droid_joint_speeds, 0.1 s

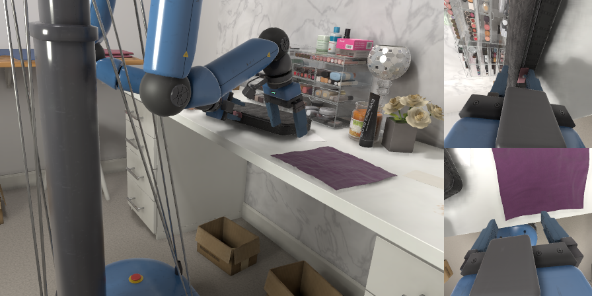R joints -11 -16 128 -4 -92 11, 394 -168 853, 35 0 -94, 0 -100 0, 94. L joints -33 -22 102 -71 -46 -5, 455 154 813, 91 22 -35, -34 -8 -94, 41. Torso joints 672. Base. Camera -298 -920 1126, 52 79 -32, 85 -53 6

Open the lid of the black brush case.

[0.00, 0.00, 0.00, 0.00, 0.00, 0.00, 0.00, -0.06, 0.00, -0.18, -0.52, -0.01, 0.53, 0.57, 0.000, 0.000, 0.000, 0.00]
